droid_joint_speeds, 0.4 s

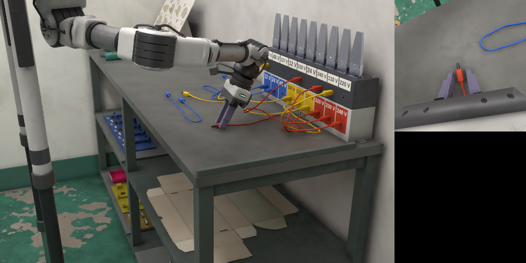R joints 72 88 -100 96 102 -100 -142, 629 -193 15, -41 10 -91, 23 97 0, 28. Torso joints 619. Base. Camera 22 -1338 489, 39 85 -36, 91 -42 -1

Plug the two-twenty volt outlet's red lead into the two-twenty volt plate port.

[0.00, 0.00, 0.00, 0.00, 0.00, 0.00, 0.00, 1.00, 0.000, 0.000, 0.000, 0.000]
